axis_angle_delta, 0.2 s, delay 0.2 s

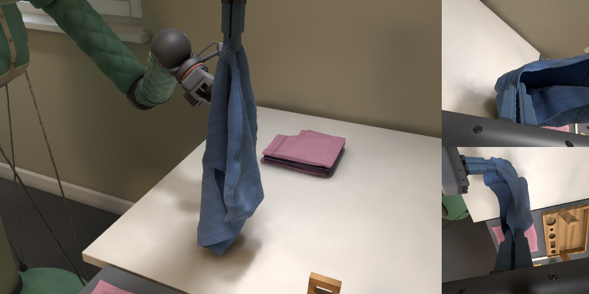R 738 -88 442, -1 -7 -100, 99 -16 0, 2. L 718 22 252, 76 -30 -58, -2 -90 44, 2. Base. Camera 903 -763 622, -23 85 -47, 96 26 0

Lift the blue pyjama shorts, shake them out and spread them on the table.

right position: -1.4 0.2 -0.1; rotation: 0.90 -0.43 -0.01 0.7; gripper: 0.5
left position: -0.6 3.1 1.5; rotation: 0.51 0.15 -0.85 17.4; gripper: 0.0
